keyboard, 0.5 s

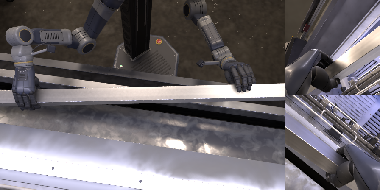R -375 892 310, 7 93 -37, 4 -37 -93, 29, tips 16 26 122, 21 71 124, 4 69 125, -13 71 122, -27 86 110. L 344 825 327, 11 -2 -99, 5 100 -2, 30, tips 15 -22 124, 21 -67 125, 4 -68 125, -13 -68 122, -27 -88 110. Camera 1988, 1 94 35, 100 -1 0

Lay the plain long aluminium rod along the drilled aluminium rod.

R> d2 r28 s8 j1 x15 thumb 1 3 -1 middle 1 1 1 L> d3 r5 s7 j1 x15 thumb 1 -1 0
